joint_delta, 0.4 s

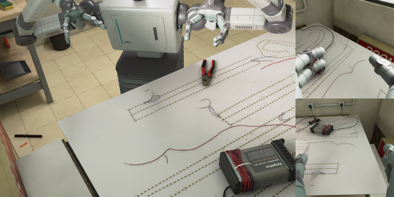R joints 63 68 -3 141 -87 65 -69, 439 -127 332, 65 67 -36, 72 -70 1, 126, tips 0 -75 146, 12 74 147, -12 74 147. L joints 30 88 34 126 -94 71 -58, 535 325 380, 90 -14 -42, -14 -99 3, 75, tips 0 52 146, 12 -41 143, -12 -41 143. Torso joints 132. Camera 1434 401 875, -74 -23 -63, -24 97 -7

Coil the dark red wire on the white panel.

R492511511502509509503500 L493529488494507481513470t500485489i500518488m500518488
